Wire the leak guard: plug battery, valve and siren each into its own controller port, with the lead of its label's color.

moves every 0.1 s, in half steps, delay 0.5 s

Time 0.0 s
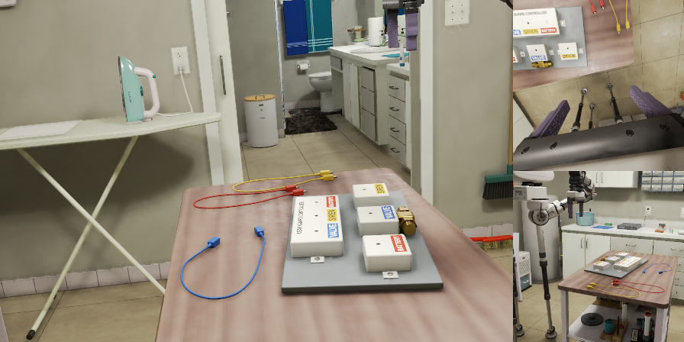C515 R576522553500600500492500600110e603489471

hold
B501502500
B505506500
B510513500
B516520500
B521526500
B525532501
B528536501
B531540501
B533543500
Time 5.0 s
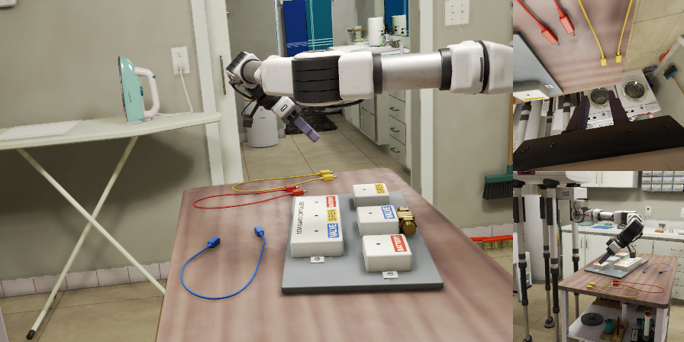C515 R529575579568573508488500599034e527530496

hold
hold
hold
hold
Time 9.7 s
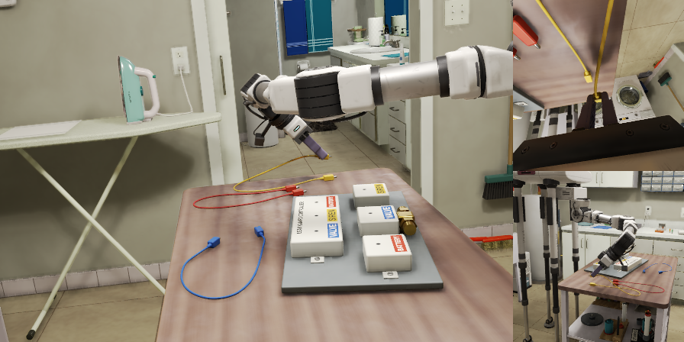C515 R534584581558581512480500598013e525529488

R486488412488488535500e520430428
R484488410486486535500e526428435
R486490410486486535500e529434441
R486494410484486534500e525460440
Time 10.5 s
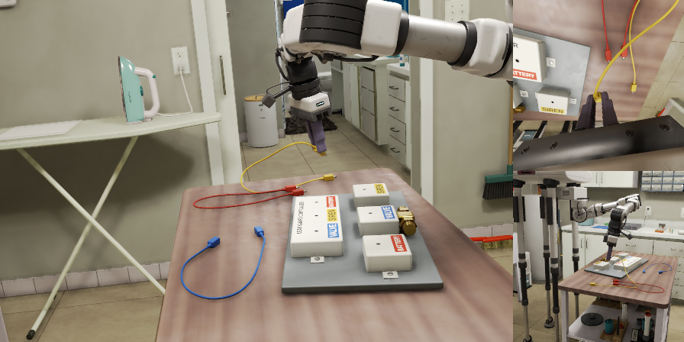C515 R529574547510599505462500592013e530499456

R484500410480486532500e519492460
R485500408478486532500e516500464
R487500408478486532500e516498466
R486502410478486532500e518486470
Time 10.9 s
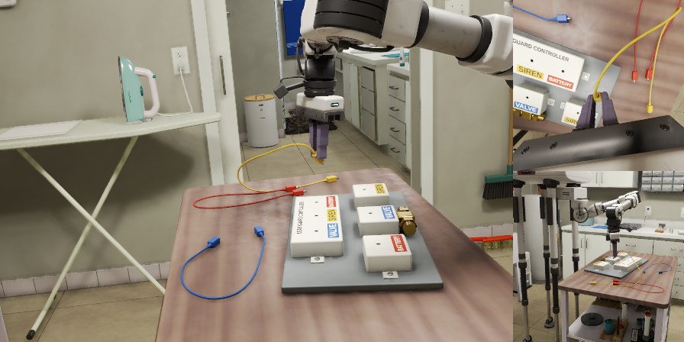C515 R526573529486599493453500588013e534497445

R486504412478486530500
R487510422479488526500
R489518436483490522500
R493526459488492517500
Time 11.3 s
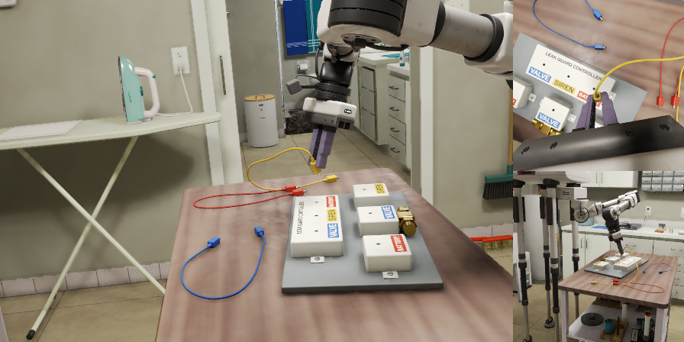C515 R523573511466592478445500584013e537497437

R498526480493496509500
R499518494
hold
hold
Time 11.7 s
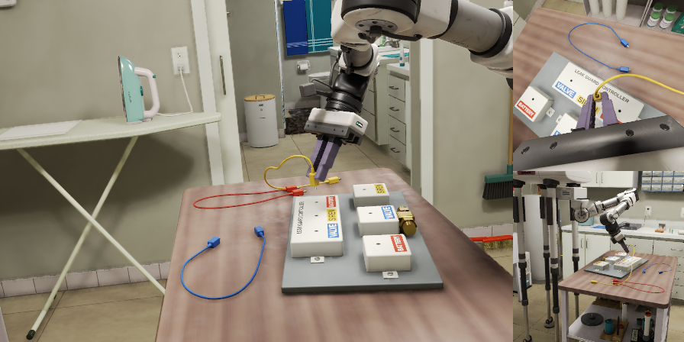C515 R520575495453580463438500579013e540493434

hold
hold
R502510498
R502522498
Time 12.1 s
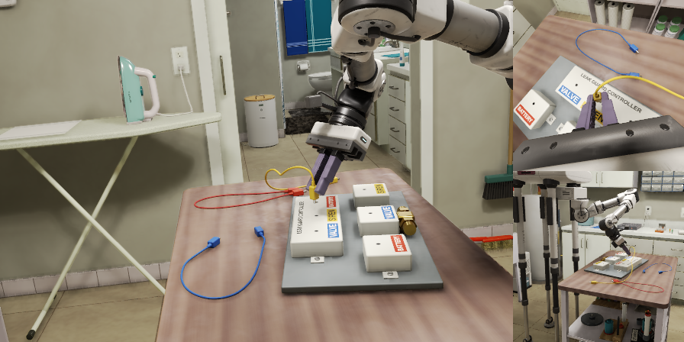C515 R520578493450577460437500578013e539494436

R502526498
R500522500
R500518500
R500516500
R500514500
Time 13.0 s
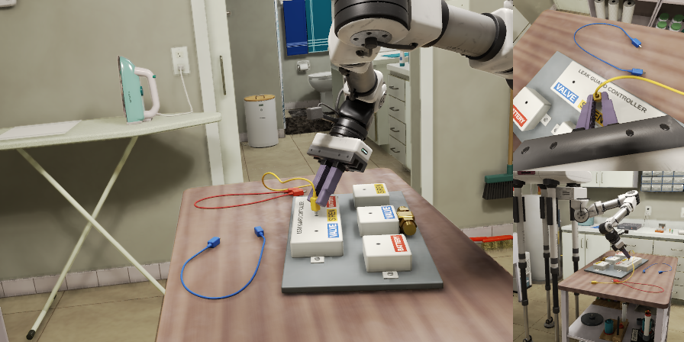C515 R520584492450577460437500578013e537498437

R498526498
hold
hold
R498516498
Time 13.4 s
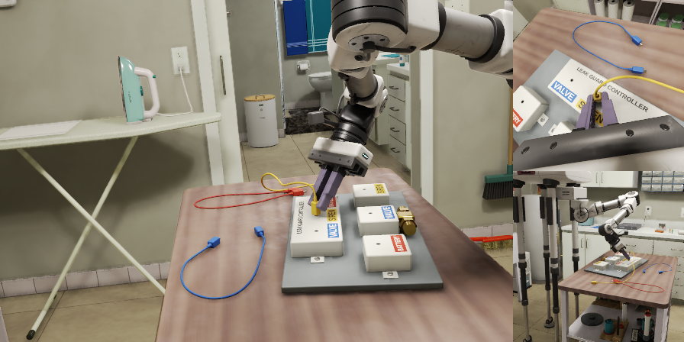C515 R520586492450576459437500578013e536499438

R498508498
R498502498
R498498498
R498496498
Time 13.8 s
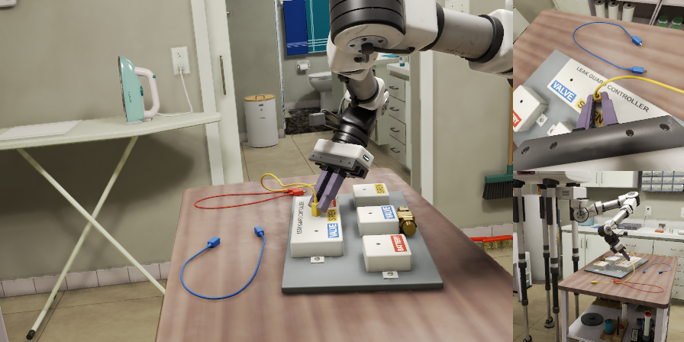C515 R520586492449575459437500578013e535500439

hold
hold
R498496500498498502521
hold
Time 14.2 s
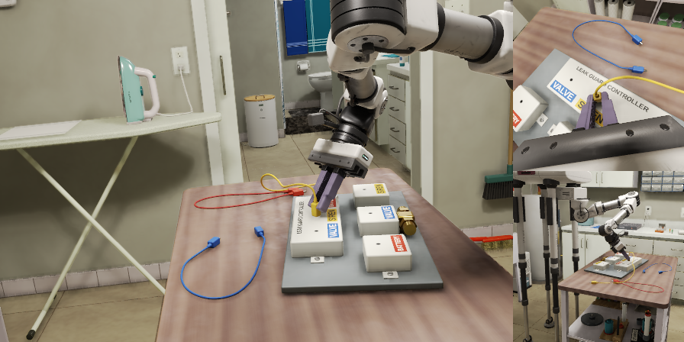C515 R520586492450577460437500578013e536499437

hold
hold
hold
hold
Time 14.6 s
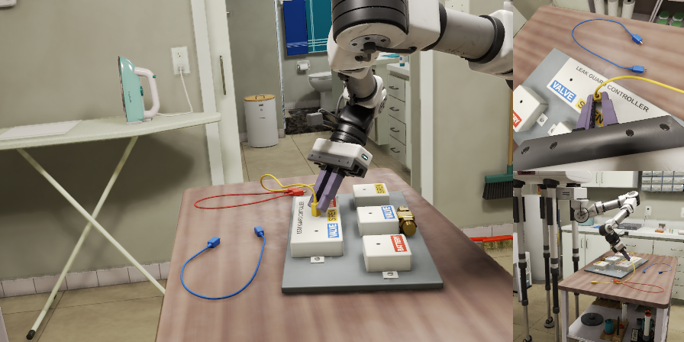C515 R520586492451577460437500578013e537499437

hold
hold
R513488510502500498500
R528474521504502496500
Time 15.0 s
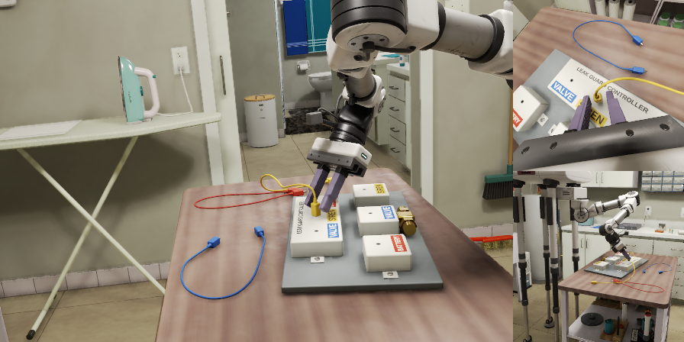C515 R520586492451577459436500577034e536499438

R544456535510502487500e505490493
R553442542517502478500
R547422542524502471500
R535410544526506467500
R519424565526508467500
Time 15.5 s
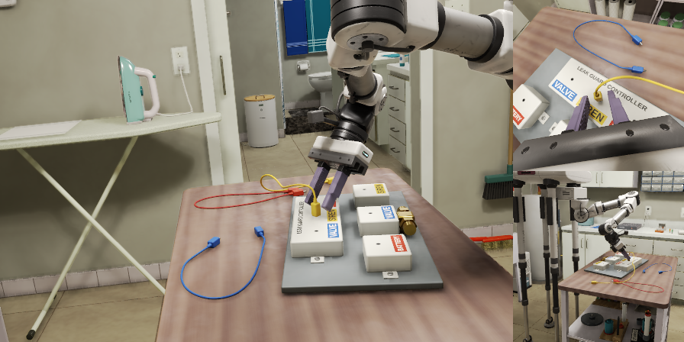C515 R523583494451578460437500577034e536498438

R505448593524510467500
R499476615524512467500
R498490623524512467500
R498500625522512466500
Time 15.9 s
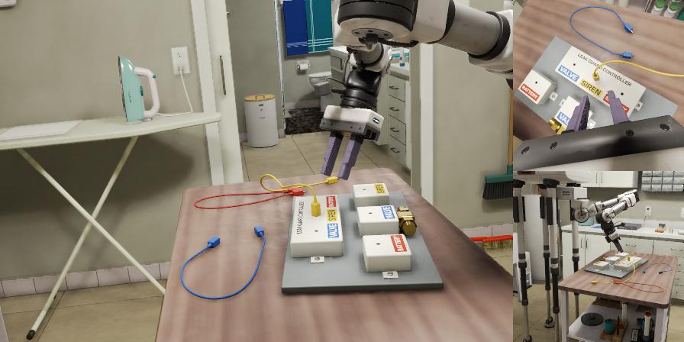C515 R532569503465590473438500579034e541494432

R498500625522512466500
R498502625520512466500e460560582
R498500625520512466500
R498500625520512464500
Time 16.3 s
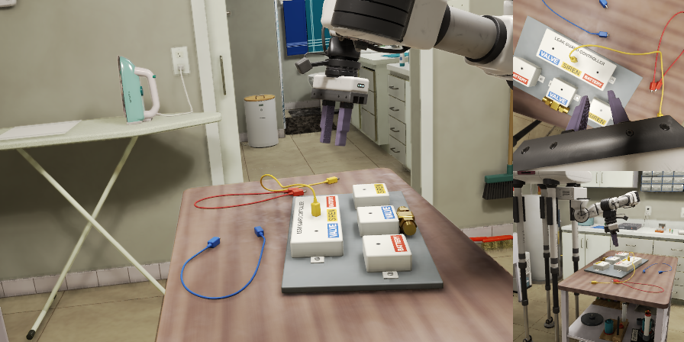C515 R532562523486599490445500583034e535500439

R498506621520512464500
R498530606520510464500
R498558590518510466500
R499584558518508464500
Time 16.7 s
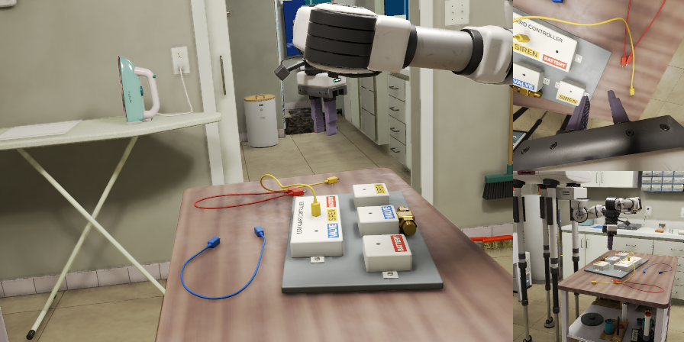C515 R532562548509599504452501588034e527511456

R500600532516506464500
R499598510516504466500
R499584506513504471500
R500562502508502481500
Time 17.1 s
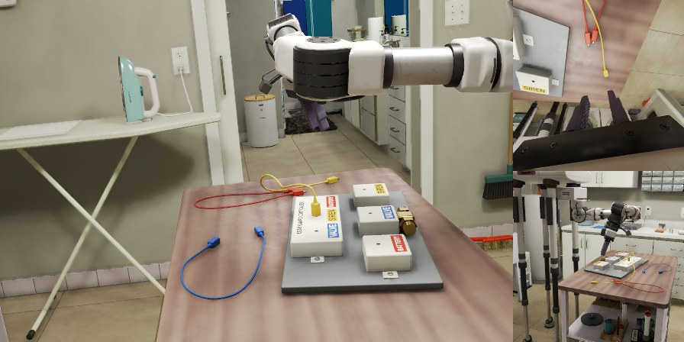C515 R531568570535593515459501591034e524524472

R500544500505502491500
R500522500
R498508500500500500500
hold
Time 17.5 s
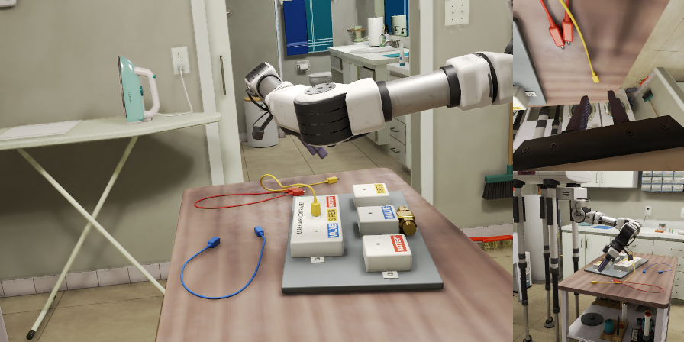C515 R531586574556580523462500593034e526542475

hold
hold
R516504502500496500500
R532512506500490500500
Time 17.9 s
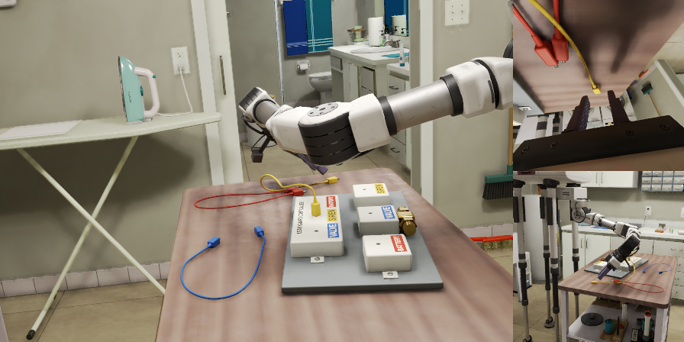C515 R531592574560577524463500593034e527547476

R536526506500488500500
R528538505500490500500
R516538504500494500500
R508528503
R500514500500498500500
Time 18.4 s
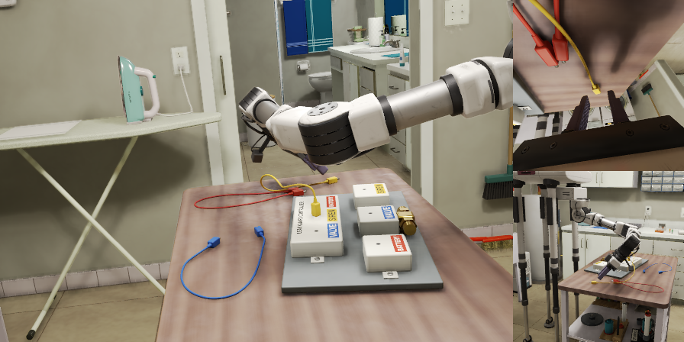C515 R533593574559577524462500592034e527548474

hold
R498502500500500500467
hold
hold
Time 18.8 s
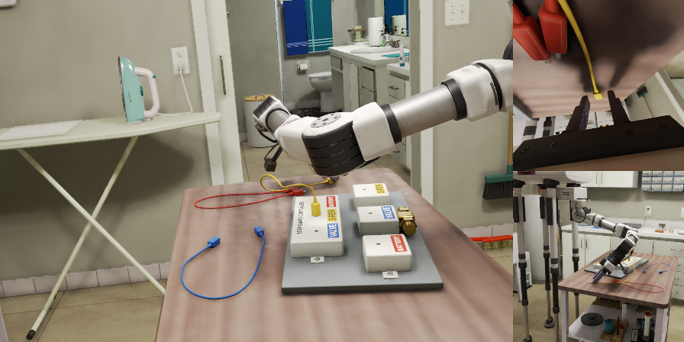C515 R538599576558577528456500590034e528552472

hold
hold
hold
hold
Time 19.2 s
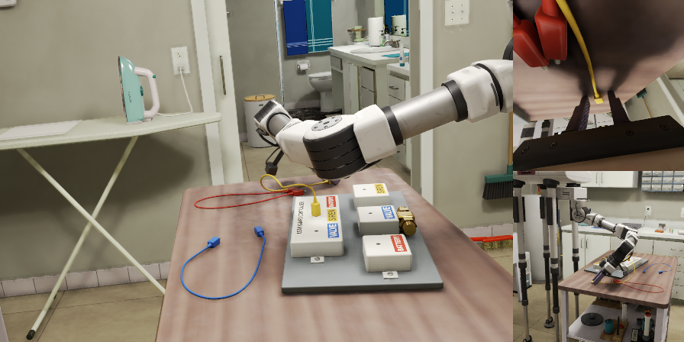C515 R538600576558577528456500590033e528552472

hold
R500484502500500502500
R500462500497498508500
R500440500492498517500
R500430498487498529500
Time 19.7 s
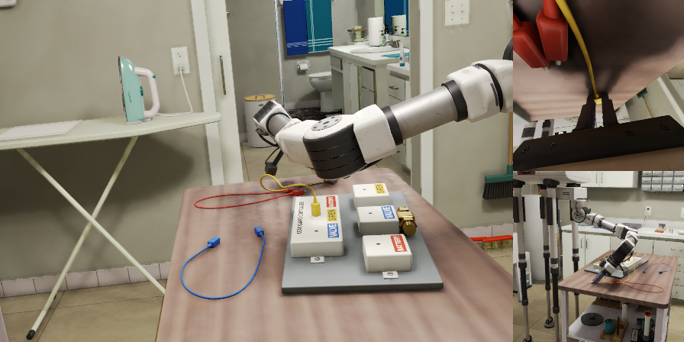C515 R538600575558577528456500590013e528552472

R502424498482498534500
R503422494482496536500
R503422492480496536500
R501422488480496536500
R502424480480496536500
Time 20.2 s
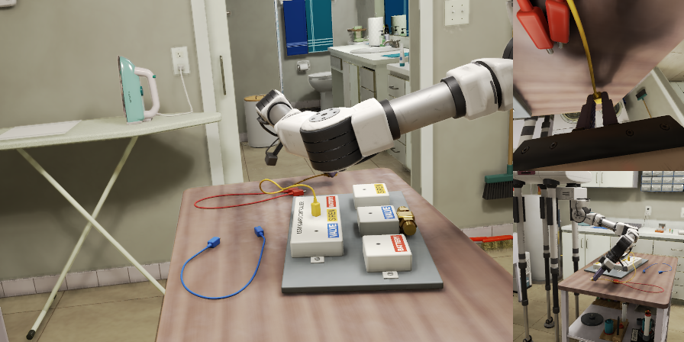C515 R538592575551582526455500589013e526543472

R505428470480496536500
R510444451480494536500
R514464433480492536500
R515484419478492534500
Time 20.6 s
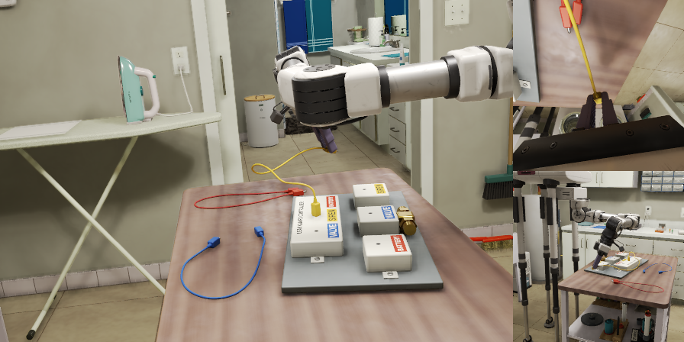C515 R538576574528595515453500588013e524523476

R516496415478492534500
R516500415478492534500
R518500416476492533500
R518500416476492533500
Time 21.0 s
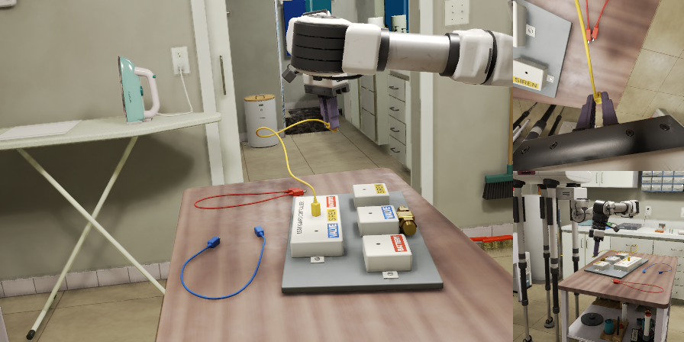C515 R539564567503600502449500586013e526505476

R516500415476492533500
R516504415476492533500
R517510419474492531500
R514532433474492531500
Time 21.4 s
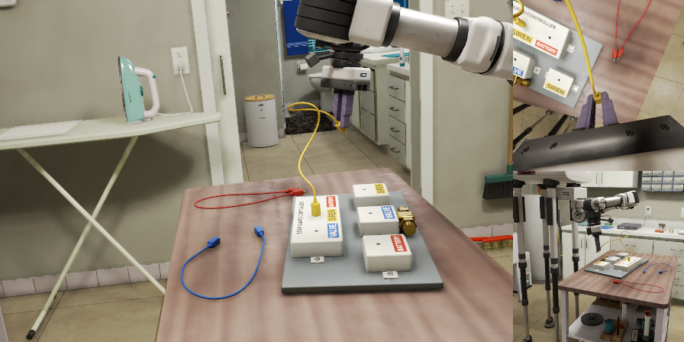C515 R543562550480597487445499583013e530494472

R510550451474494531500
R505560470476496529500
R504556486481496524500
R500546496488496517500
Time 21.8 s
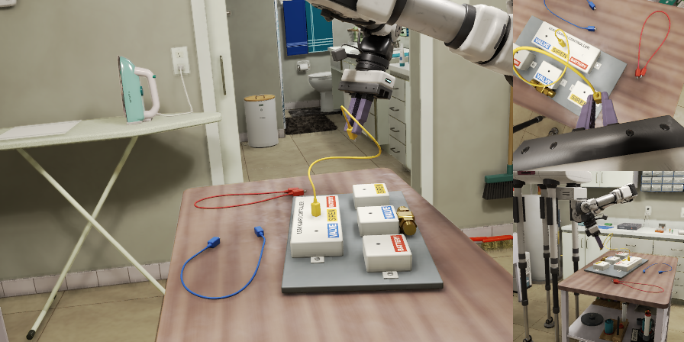C515 R546563533459586471440499580013e534485473

R500534500493498509500
R500520500
hold
hold
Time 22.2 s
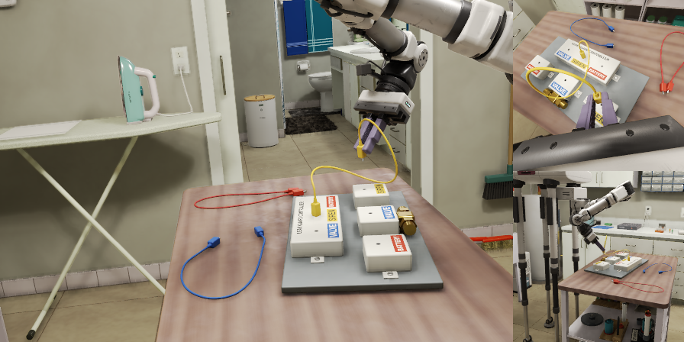C515 R548572524444570455438500578013e534487490

hold
hold
hold
hold
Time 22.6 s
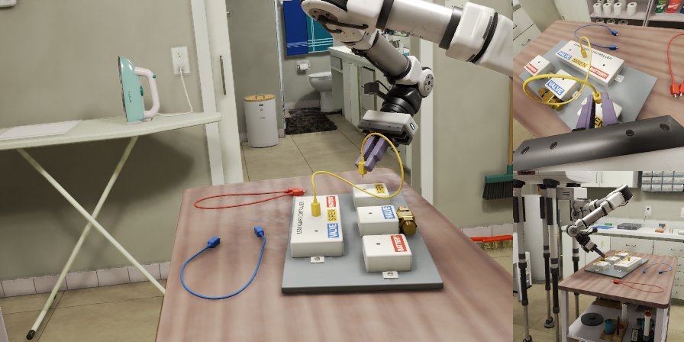C515 R548578524441564451436500577013e533491495

hold
R500510500
R500520500
R502524500
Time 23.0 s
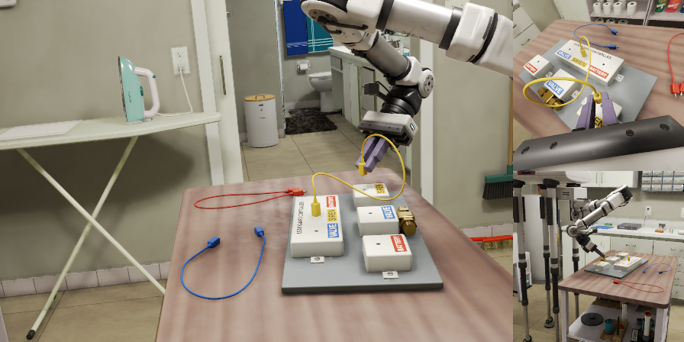C515 R548578524441564452437500577013e533491495

R502522500
R500518502
R498516500
R500514500
R502514500
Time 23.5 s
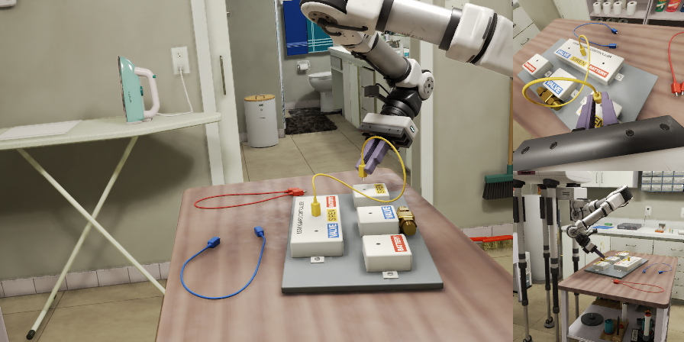C515 R548581524441564451436500577013e533494497

R500518500
R498524500
R498524500
R498524500
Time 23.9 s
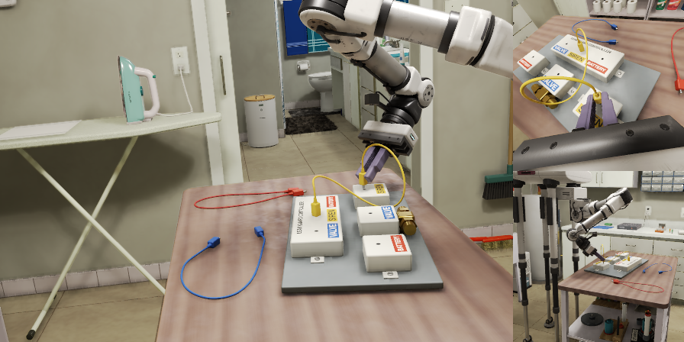C515 R548584524441564451436500577013e532496498

R498524500
hold
hold
R496516500
